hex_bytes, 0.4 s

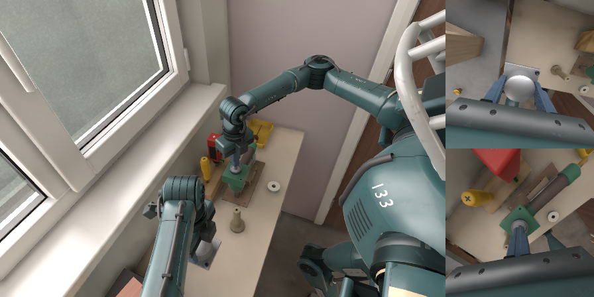R 1 616 548, -1 100 1, 81 0 58, 0. L -91 570 254, 0 100 0, 40 0 91, 55. Base. Camera 817, -5 71 70, 100 7 0

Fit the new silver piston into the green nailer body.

7EB83565180C804800A2E80080080080080080091A800800800
